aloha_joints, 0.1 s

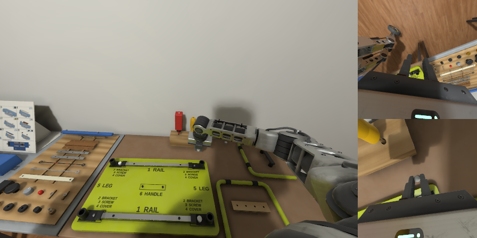R joints 47 53 -61 94 50 -81 75, 485 -332 62, 20 -16 -97, -62 -78 0, 15. L joints 69 101 -60 127 -81 94 -40, 279 400 264, 1 -1 -100, 92 38 0, 29. Torso joints 468. Base. Head -25 34. Camera 120 -38 560, 75 -36 -55, -43 -90 0
[1.208, 1.767, -1.052, 2.225, -1.410, 1.646, -0.693, 0.26, 0.823, 0.920, -1.058, 1.632, 0.881, -1.416, 1.315, 0.14, 0.468, 0.000, 0.000, 0.000, -0.445, 0.586]

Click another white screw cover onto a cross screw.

[1.208, 1.767, -1.052, 2.225, -1.409, 1.645, -0.693, 0.26, 0.824, 0.856, -1.097, 1.735, 0.840, -1.441, 1.252, 0.00, 0.468, 0.000, 0.000, 0.000, -0.445, 0.586]
